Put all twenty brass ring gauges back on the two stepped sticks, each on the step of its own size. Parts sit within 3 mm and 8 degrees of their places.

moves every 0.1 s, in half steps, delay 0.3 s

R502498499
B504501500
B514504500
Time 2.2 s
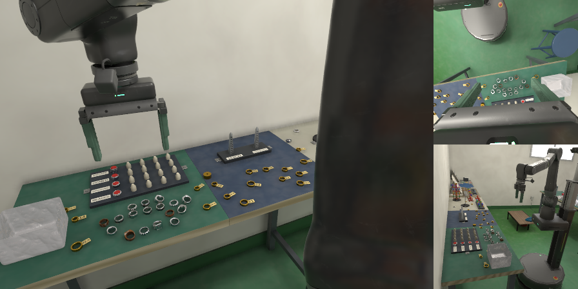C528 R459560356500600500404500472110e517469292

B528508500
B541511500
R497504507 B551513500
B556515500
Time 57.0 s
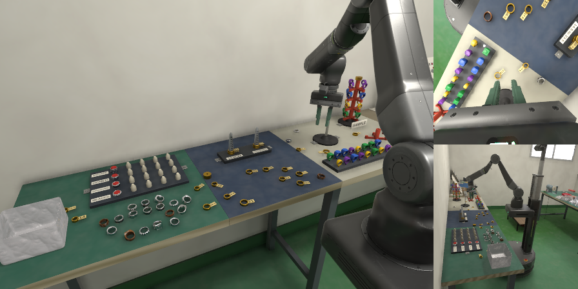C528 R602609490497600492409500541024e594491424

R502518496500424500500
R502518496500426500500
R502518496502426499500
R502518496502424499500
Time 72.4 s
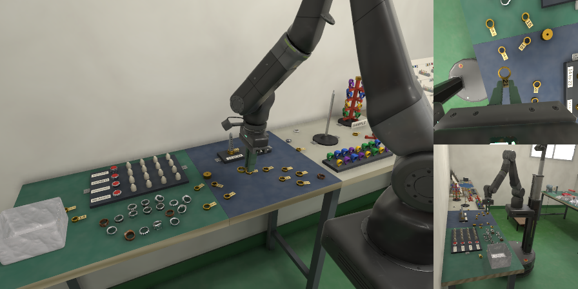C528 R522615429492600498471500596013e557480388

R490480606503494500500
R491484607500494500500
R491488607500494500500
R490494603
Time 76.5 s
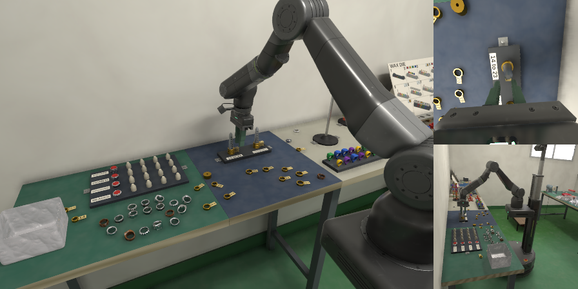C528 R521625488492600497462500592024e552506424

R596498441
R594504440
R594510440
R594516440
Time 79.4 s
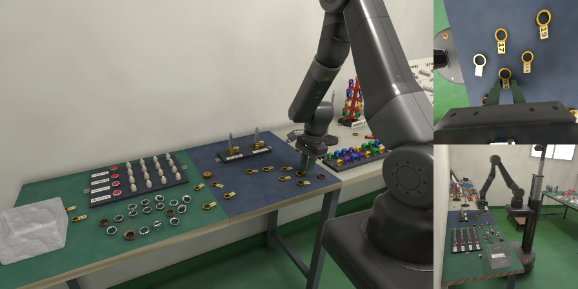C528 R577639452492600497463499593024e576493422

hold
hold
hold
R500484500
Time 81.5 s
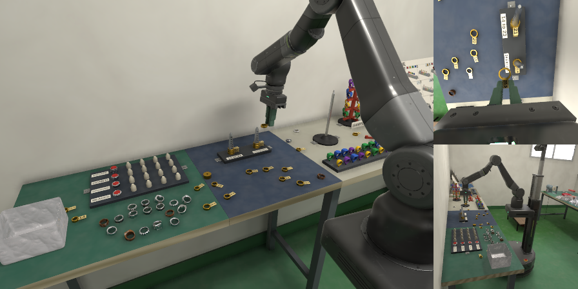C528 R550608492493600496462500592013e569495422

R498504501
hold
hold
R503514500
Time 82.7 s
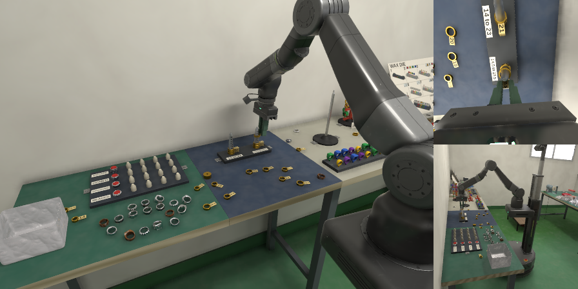C528 R544622500492600497462500592013e564507431

R502504499499500498511
hold
hold
hold
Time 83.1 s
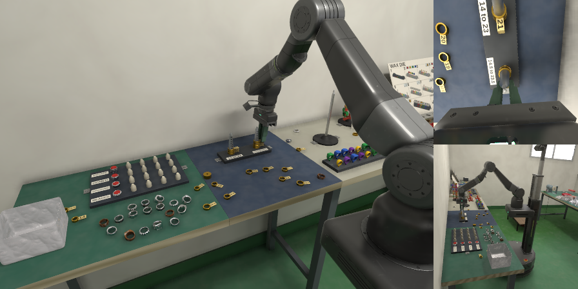C528 R544629500491600497462499593013e563509433

hold
hold
hold
hold
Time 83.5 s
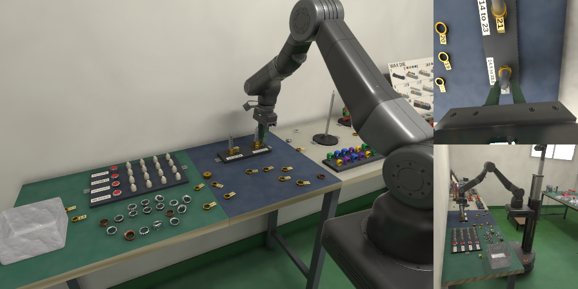C528 R544629500492600497462500593024e563510433

R503482498
R506464498
R509438499
R509420496
R507410483501502502500
R504416468500504500500
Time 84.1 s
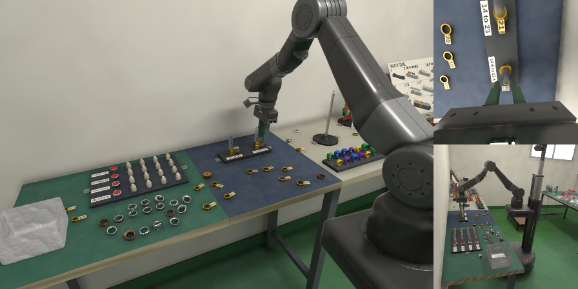C528 R545624500492600497462500593024e564508432

R496438454500508500500
R488466442500512500500
R482498427500516500500
R475522414500518500500
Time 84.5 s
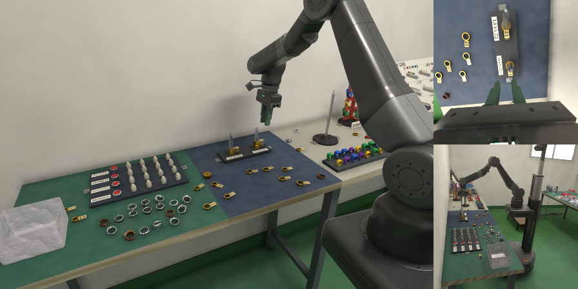C528 R546606496492600497464499593024e568497424

R473542411500516500500
R472554417500514500500
R474562423498514501500
R475568427498512501500
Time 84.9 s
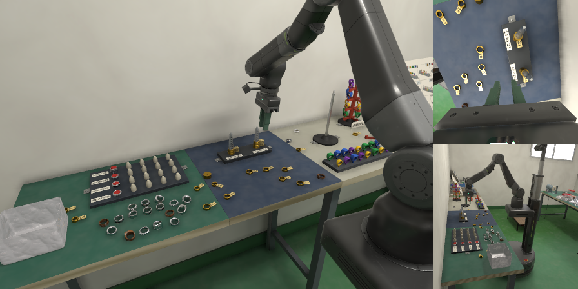C528 R542607482491600499474499597024e567489414

R478568435500508500500
R480566445500504500500
R486552461500502500500
R493538476
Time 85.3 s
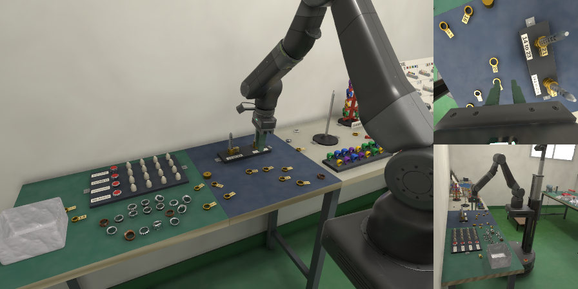C528 R536620465491600499484500599024e561490410

R498522487
R501514494
hold
R502500499
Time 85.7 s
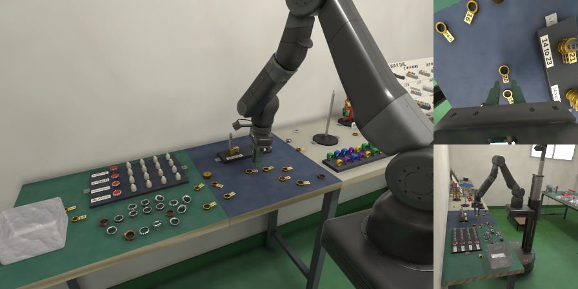C528 R532632457492600499486499599024e554494411

hold
hold
R500504500500494500500
R501512502500490500500
R501520502500492500500
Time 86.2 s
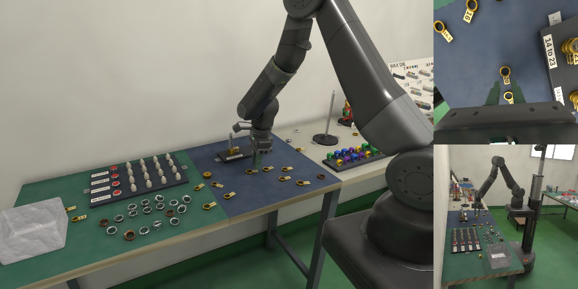C528 R532634456491600499486500599024e553495412

R501522502500494500500
R502518499
R502510499
hold
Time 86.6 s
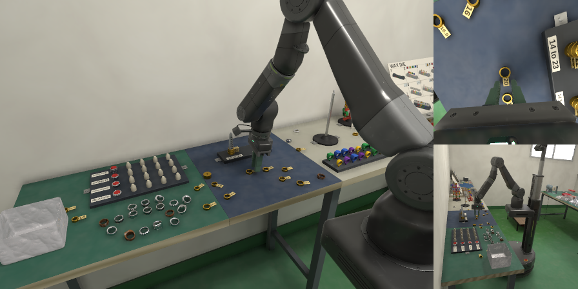C528 R532636456492600499481500598024e552497414

hold
R502498499500500500476
hold
hold
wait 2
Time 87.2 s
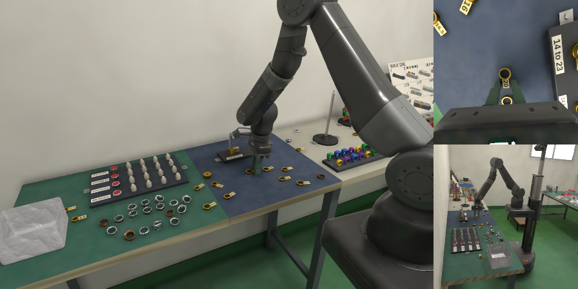C528 R532639457492600499480500598024e551499415

hold
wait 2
R502482499
R501464502
R497440510
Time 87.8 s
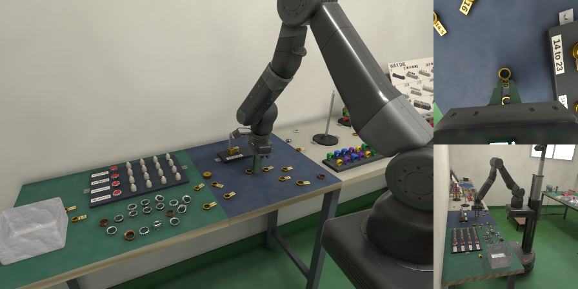C528 R532639457492600498480500598013e551499415

R491422521500498500500
R481416538500492500500
R472422554500488500500
R467434568498484501500
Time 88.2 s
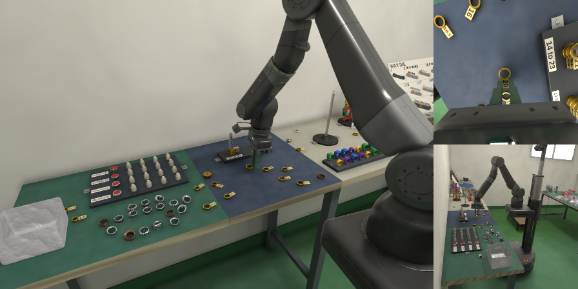C528 R532634457492600499480500598013e553495412

R463444576500484503500
R463456578501486502500
R463466576502486499500
R471480563500490500500
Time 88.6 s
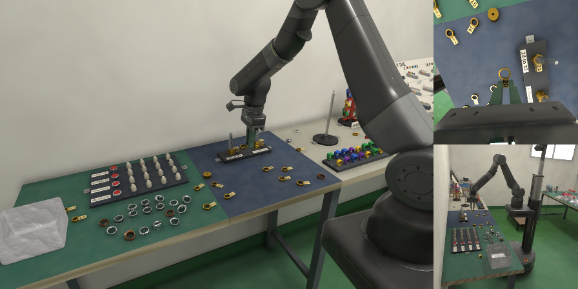C528 R527617467492600498473500596013e557491410

R478492545
R489500525501498502500
R495502511
R500502503
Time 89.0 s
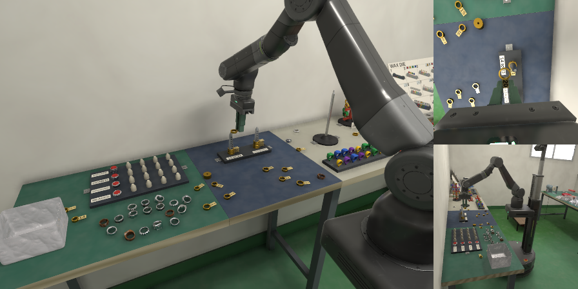C528 R518609485492600496463500593013e554498417

R501500502
hold
hold
R502514499
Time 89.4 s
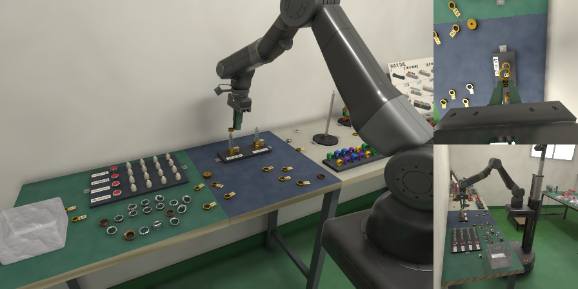C528 R517609489492600497462500592013e553500419

R502532499
R502556499
R502570499
R502566499502502499500
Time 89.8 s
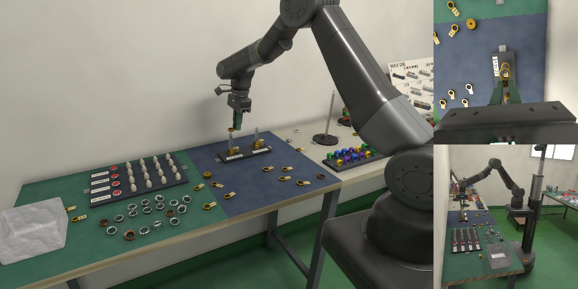C528 R517609489492600497462500592013e553501419

R503550498
R502532496500500500500
R502518499
R503510498
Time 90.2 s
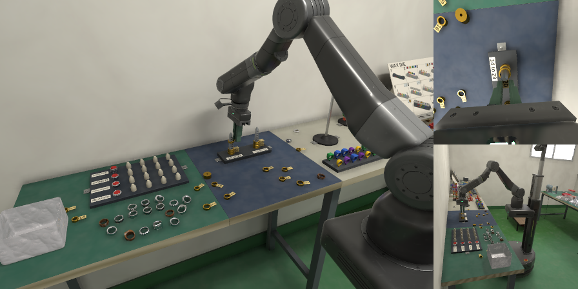C528 R517624489492600497462500593013e550508424

R503504498500500500511
hold
hold
hold
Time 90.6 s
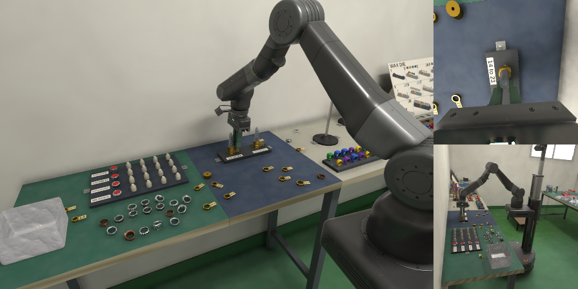C528 R517629489492600497462500593013e549510425

hold
hold
R504482499
R509464499
R521444492
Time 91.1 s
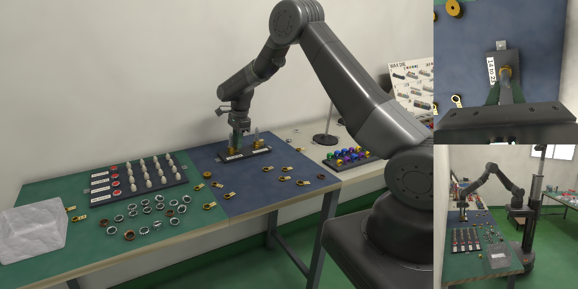C528 R517629489492600497462500593024e549510425

R533432481
R549434465500506500500
R563448450500510500500
R573468440500512500500
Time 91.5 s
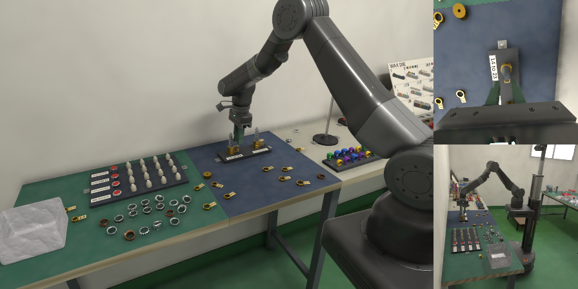C528 R519623488492600497462500593024e551506423

R577482432500514500500
R578496430500516500500
R576506428500516500500
R576514428499514498500
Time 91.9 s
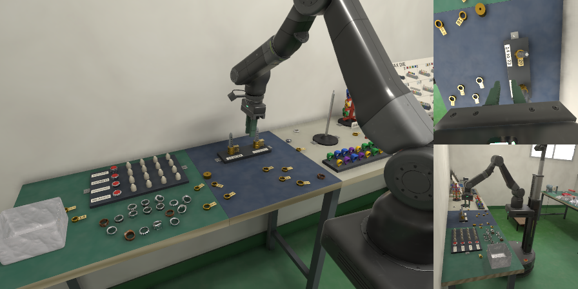C528 R531612479492600498468499595024e560493414

R575518429499514498500
R573524430500512500500
R572530429500512500500
R570538430500512500500
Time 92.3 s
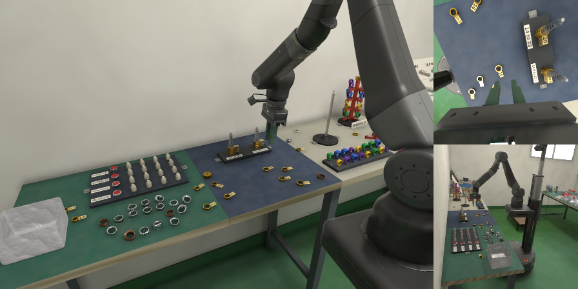C528 R547613463491600499479499598024e569484406

R567542432500510500500
R562546438499506498500
R552548448499504498500
R536544464
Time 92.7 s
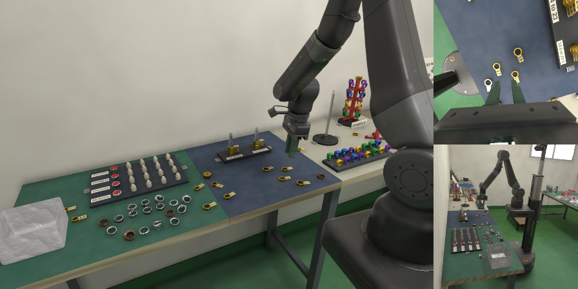C528 R562620448491600500488499599024e574480403

R521536478
R509524489
R504514495
R502506499
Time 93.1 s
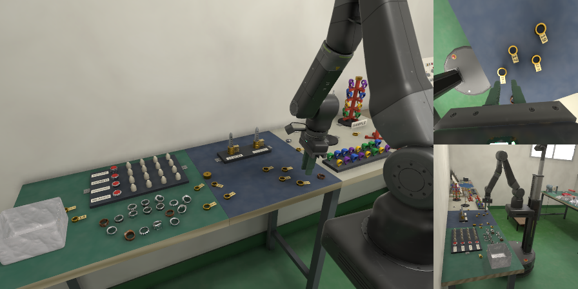C528 R573629438491600500492500600024e575483408

hold
hold
hold
R500510497500502500500
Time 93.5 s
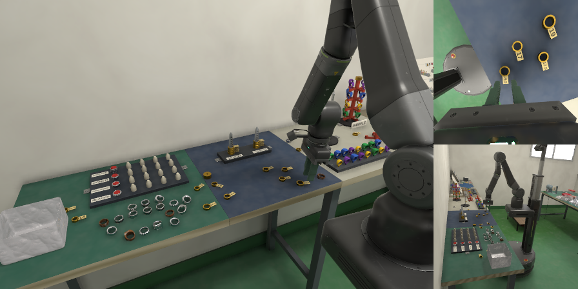C528 R574634436492600500492500600024e573486411

R499522496
R499524498
R500520500
R502512499
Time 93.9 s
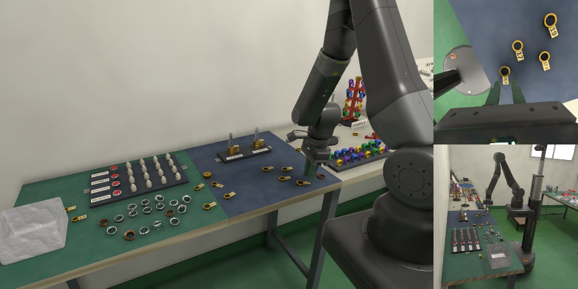C528 R574635436492600499493500600024e573486412

R502506499
hold
hold
R499500498500500500476
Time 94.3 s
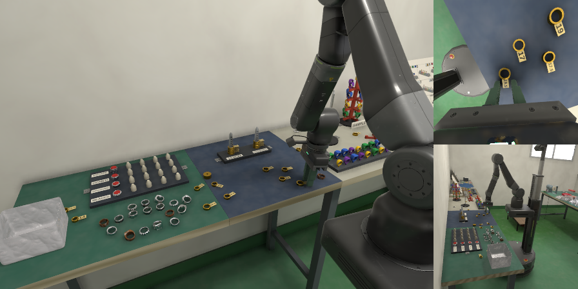C528 R574639436492600500493500600024e571490416

hold
hold
R502498499
hold
hold
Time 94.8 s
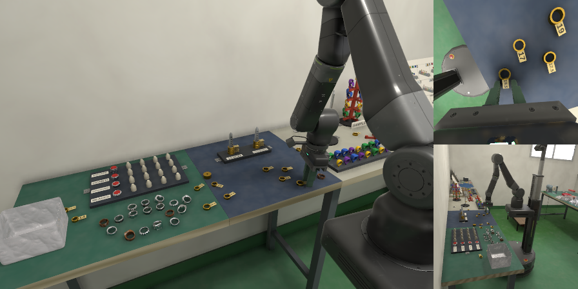C528 R574639436492600499493500600024e571490417

hold
hold
R502482499
R498462501
R494440509
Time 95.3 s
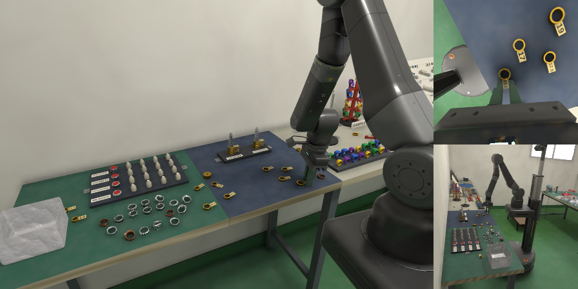C528 R574639436492600499493500600013e571490417

R489424523
R481420543500496500500
R473426559500490500500
R465438572500486500500
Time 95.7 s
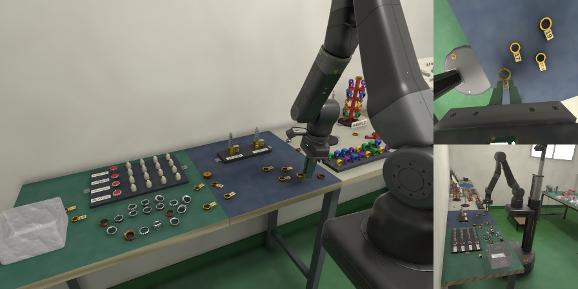C528 R573630437492600499493500600013e574485410

R459448581501484502500
R459460586501484502500
R458468589500484500500
R456474590500484500500
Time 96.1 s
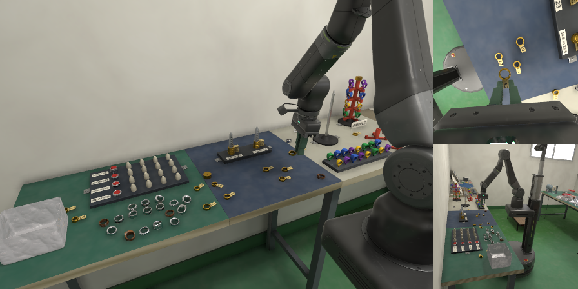C528 R567615451492600499485500599013e578479401

R456480590501484502500
R458484592501486502500
R458488592501488502500
R458494589500488500500
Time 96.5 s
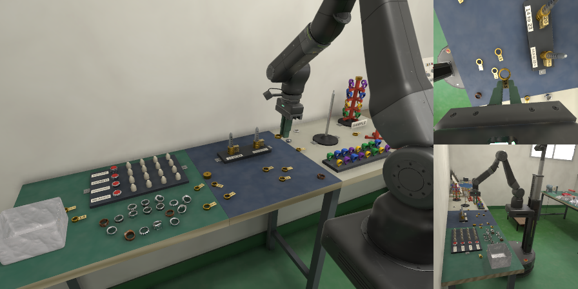C528 R558608471492600498473500596013e575483407

R461498582500490500500
R468504565
R478506545503498500500
R487508524
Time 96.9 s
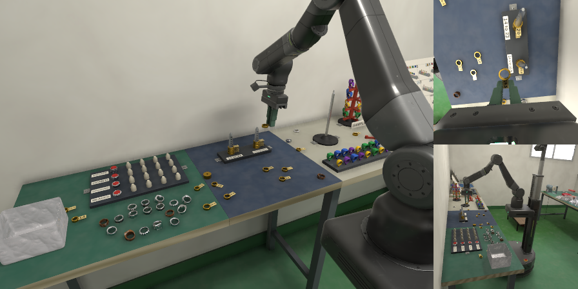C528 R549607491492600496464501593013e570492418

R495508511
R498504504
hold
hold
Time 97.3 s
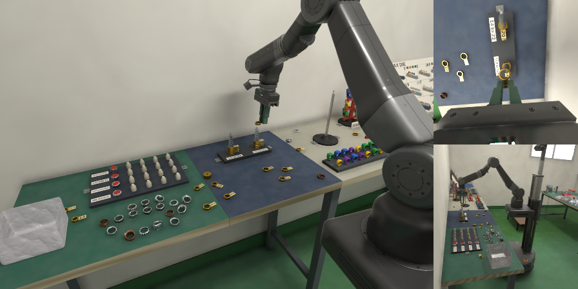C528 R545608500492600497462500593013e567499425

hold
R500514497
R500532497498498501500
R500554497
R502564499
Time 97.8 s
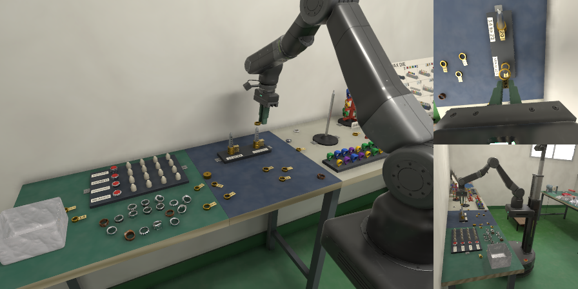C528 R544609500492600497462499593013e567500426

R500560497
R500546497
R500530497
R500518497
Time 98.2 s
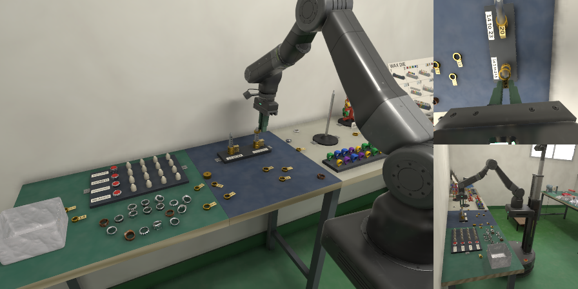C528 R544619500491600496462500592013e565505430

R502508496
R502502496499500498511
R502500496
hold
